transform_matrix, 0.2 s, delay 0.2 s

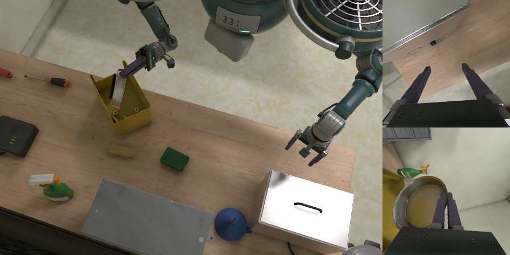R 265 -329 250, 90 -36 23, -28 -9 96, 5. L 324 312 157, 8 -7 -99, -35 -94 4, 80. Camera 800 71 1250, -39 -11 -92, -30 95 1
right matrix: 0.329 -0.278 0.903 0.265 0.927 -0.089 -0.365 -0.329 0.181 0.957 0.228 0.250; gripper: 0.005
left matrix: 0.933 -0.351 0.083 0.324 -0.346 -0.936 -0.071 0.312 0.102 0.037 -0.994 0.157; gripper: 0.080

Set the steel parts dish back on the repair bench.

right matrix: 0.309 -0.234 0.922 0.271 0.902 -0.235 -0.363 -0.334 0.302 0.943 0.138 0.264; gripper: 0.000
left matrix: 0.933 -0.351 0.083 0.325 -0.346 -0.936 -0.071 0.312 0.102 0.037 -0.994 0.157
